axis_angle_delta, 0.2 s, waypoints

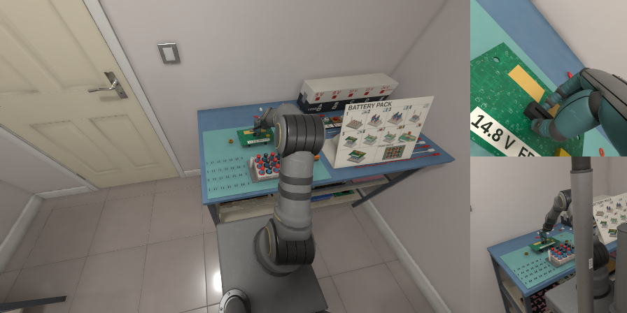R 590 -77 61, 0 0 -100, 100 0 0, 5, tips 13 25 104, 14 49 105, 5 37 58. Base. Camera 14 145 651, 60 -11 -80, -18 -98 0

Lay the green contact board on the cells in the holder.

position: -4.4 -0.3 4.4; rotation: 0.39 0.91 0.15 0.1; gripper: 0.0; thumb: 0.1 1.3 -0.4; index: 0.1 -1.2 -0.5; middle: 0.0 0.0 -0.2
base: 0.0 0.0 0.0
